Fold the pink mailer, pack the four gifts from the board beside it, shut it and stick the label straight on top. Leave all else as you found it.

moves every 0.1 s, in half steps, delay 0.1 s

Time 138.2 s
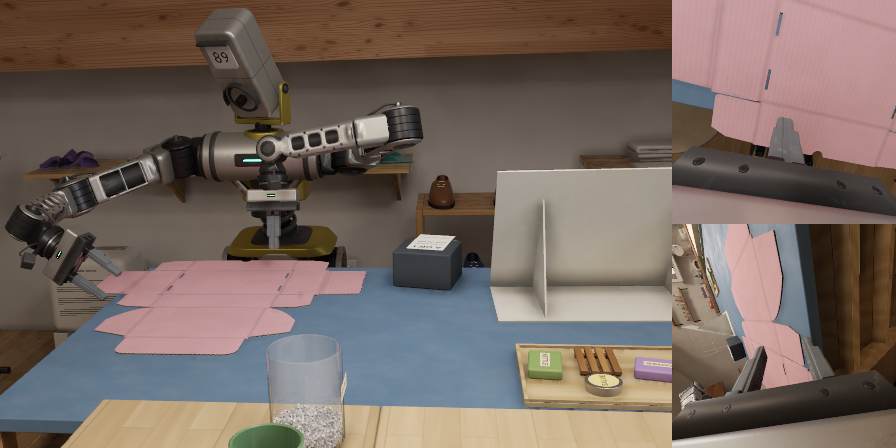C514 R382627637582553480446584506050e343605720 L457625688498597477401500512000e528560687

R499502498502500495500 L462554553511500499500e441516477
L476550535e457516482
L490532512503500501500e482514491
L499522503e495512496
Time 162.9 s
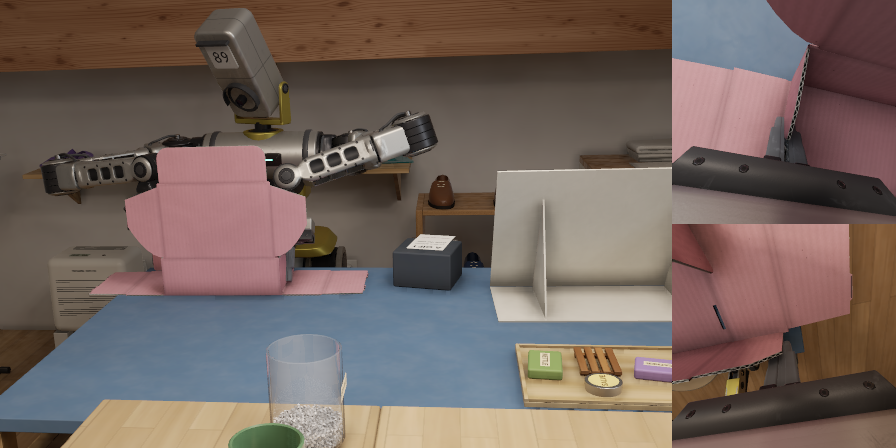C514 R396633692500600498401500510000e333588728 L466635656494589455401500512002e538565690

R496502448
R496500441
R508500442
R521500444
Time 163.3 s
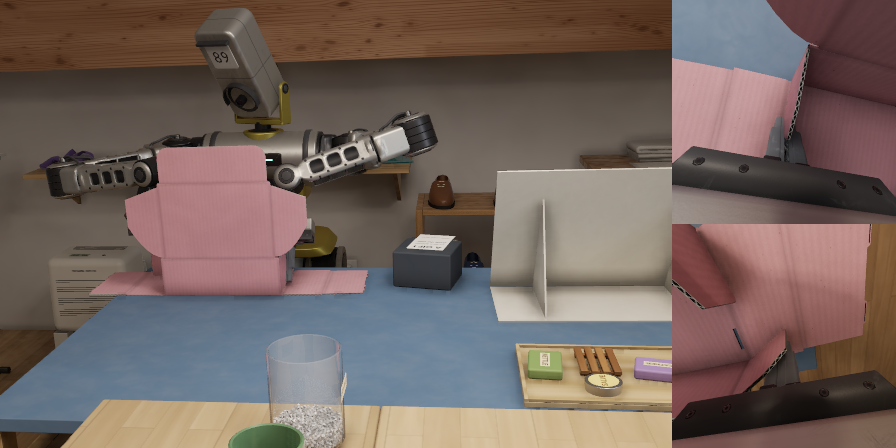C514 R396633681500600500401500510000e338588722 L466635656495589455401500512002e538566690

R531500452
R540500459
R547500469
R552500479
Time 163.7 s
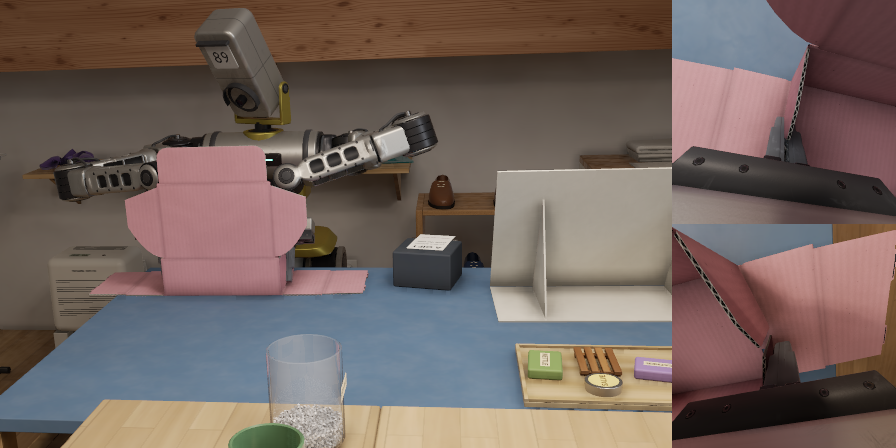C514 R404633672500600500401500510000e346588714 L466635656495589455401500512002e538566690

R556500491
R556500504
R554502517
R550502526e526496484
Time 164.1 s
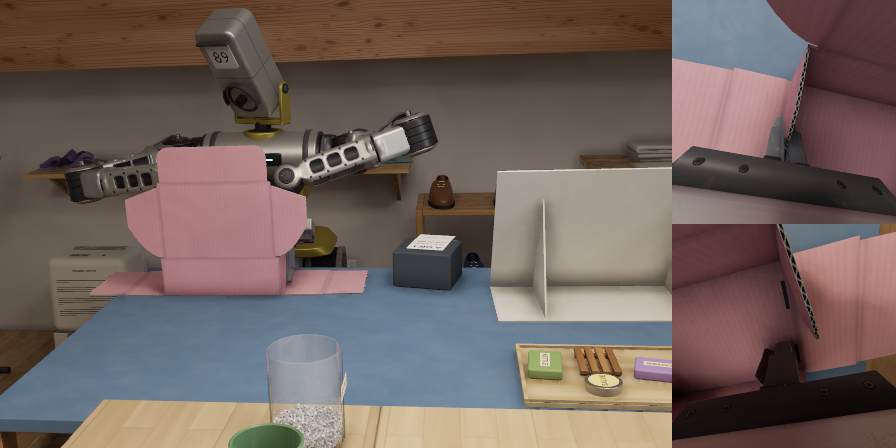C514 R416633673500600499401500510000e354588708 L466635656495589455401500512002e538566690

R541502531e517492489
R527502531e508494494
R515502524e505502497 Le501506502
Re502500499
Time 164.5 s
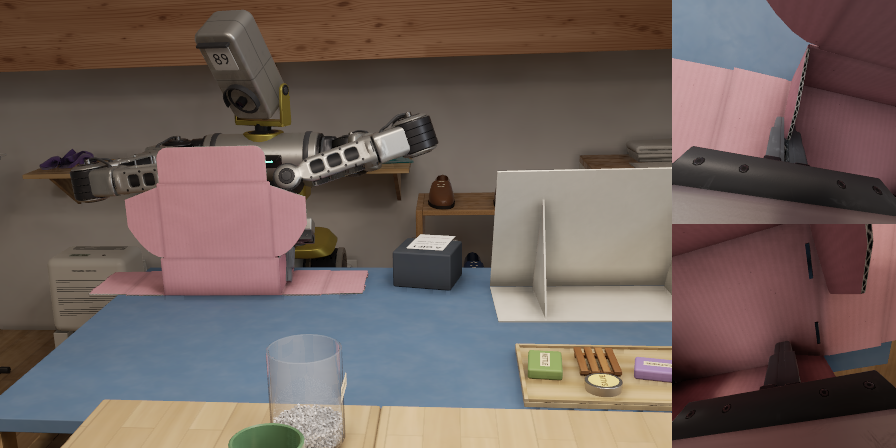C514 R422633679500600499401500510000e356588707 L466635656494589455401500512002e538566690

R482498487
R446496456
R415484450
R399472467
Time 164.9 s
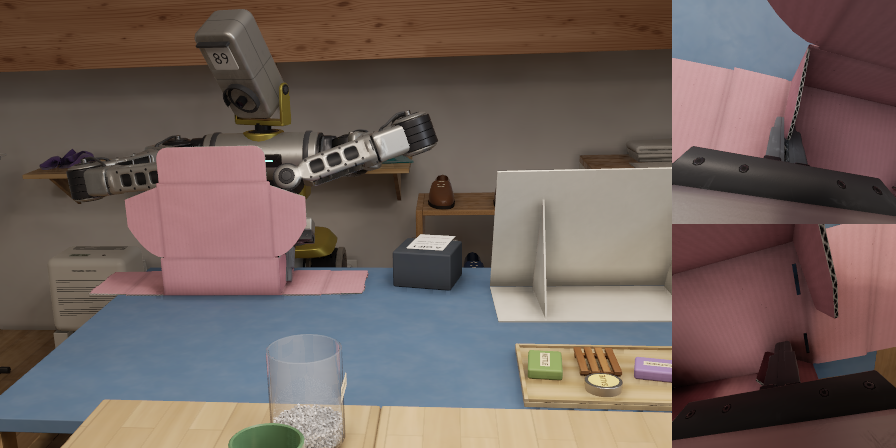C514 R412632672500600500401500510000e351587710 L466635656494589455401500512002e538565690

R397468484497502490500
R401468493491502473500
R405474495485504458500
R406482493481506451500
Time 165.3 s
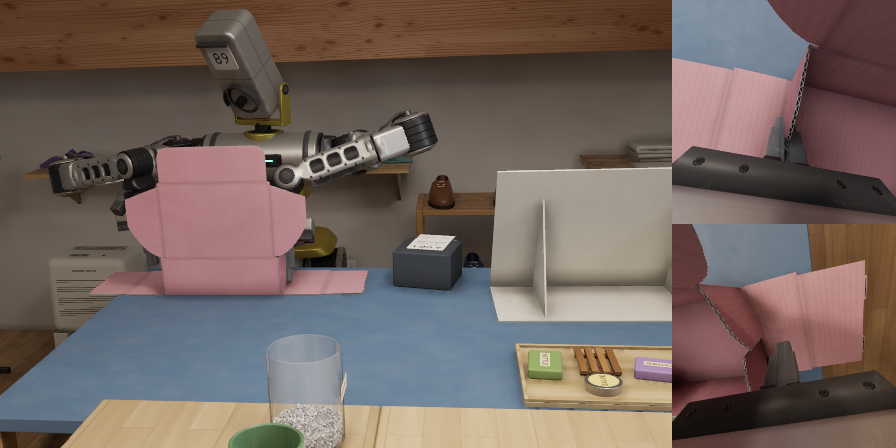C514 R390625670518598493402519512000e334588727 L466635656494589455401500512002e538565690

R407490490482506448500
R404494489482506448500
R402496490479506448500
R402496490479506448500
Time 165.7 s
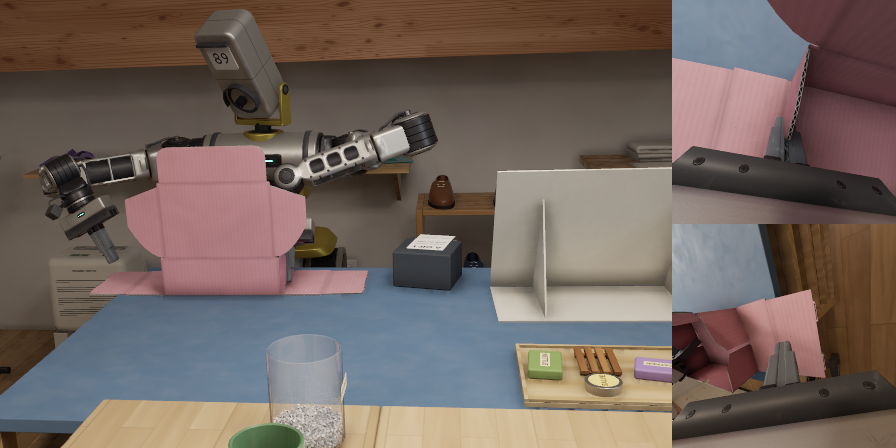C514 R369623669553582479418556510000e323592749 L466635656494589455401500512002e538565690

R425496490484506461500e489504544
R463498494493502481500e497498515
R495500498498500496500
hold
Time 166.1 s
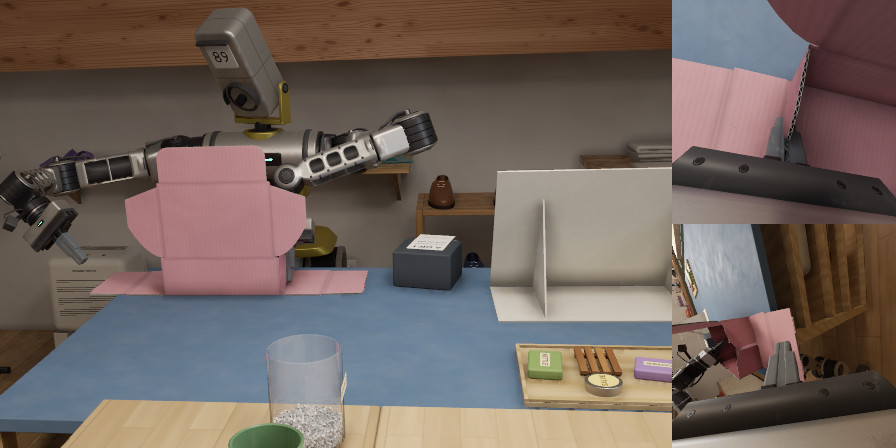C514 R359622667567569472430571507000e322593755 L466635656494589455401500512002e538565690

R502502499
hold
hold
R503502501
hold
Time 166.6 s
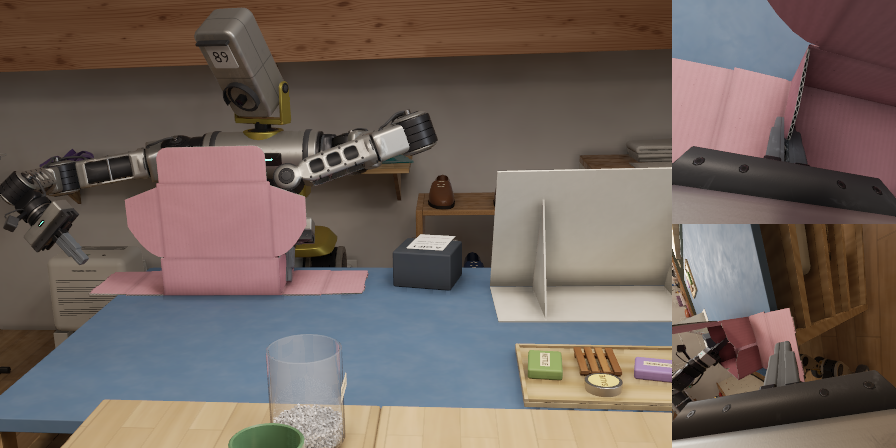C514 R360623668566569472429571507000e322593755 L466635656494589455401500512002e538565690

R500502500
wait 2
R503538501500502500500
R506574503497504499500
R506584503496504500500
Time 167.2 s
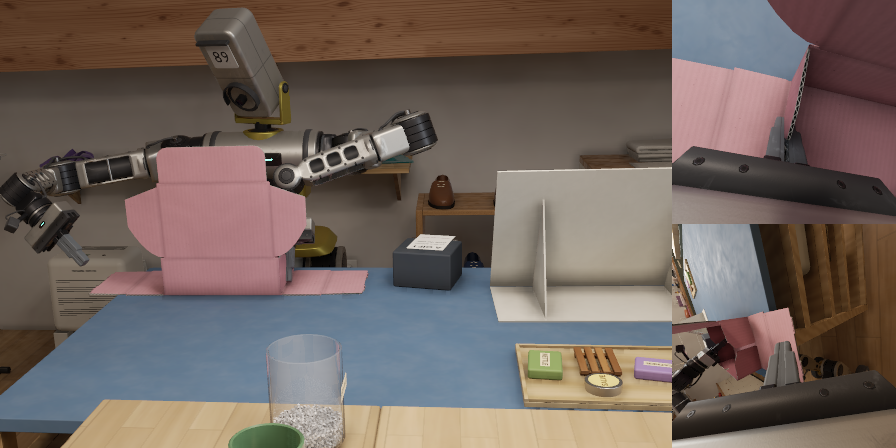C514 R360628668566569471430571508000e322595756 L466635656494589455401500512002e538565690

R508576503496504502500e502526508
R520558499e505534502
R542534494e506528495
R544500493
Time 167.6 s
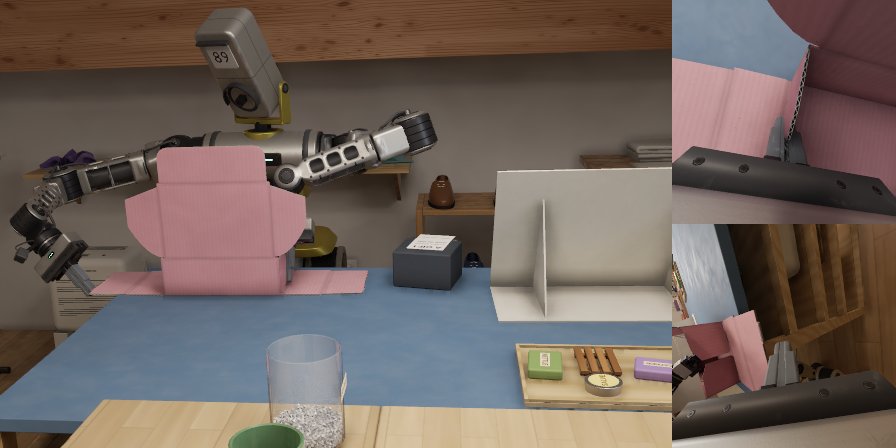C514 R364643668565569468430571507000e323600757 L466635656494589455401500512002e538565690

R525466496
R510446497
R511442499502498499500
R517438498
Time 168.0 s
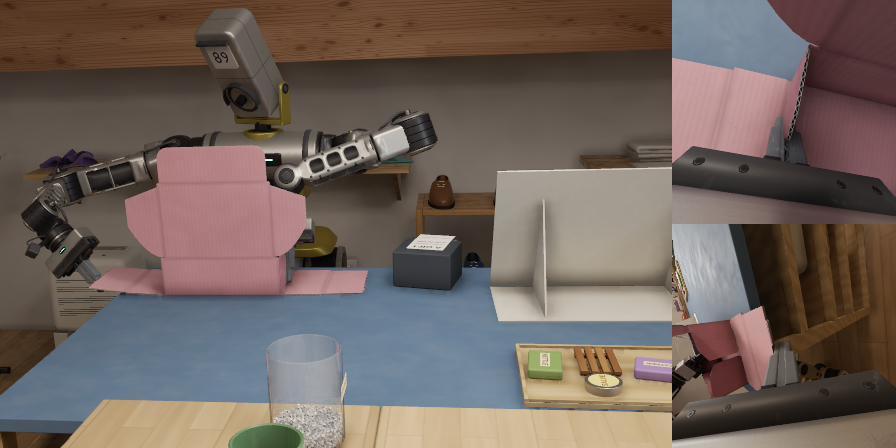C514 R368635667565569468429570508000e322599756 L466635656494589455401500512002e538565690

R523432497497502499500
R529428496493506499500
R536428495491510500500
R542434494489510506500
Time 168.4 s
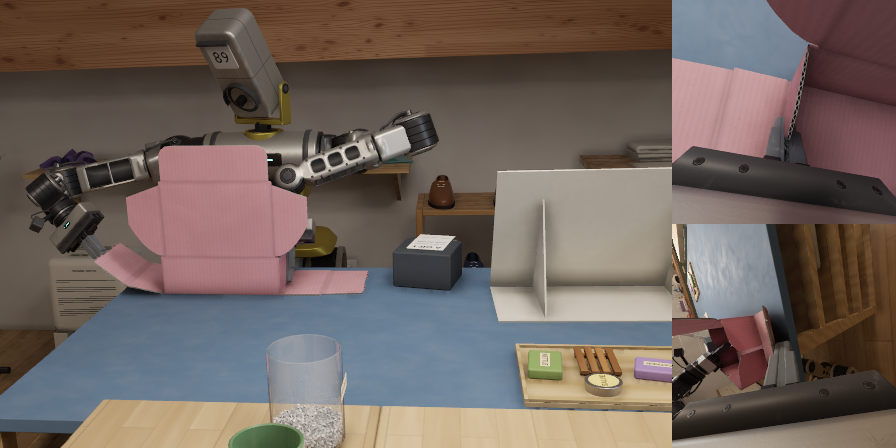C514 R374620667564568464430571508000e322596755 L466635656493589455401499513003e539565691

R551440494489510513500
R560446494490510519500
R566450493491510523524
R565460491493508522500
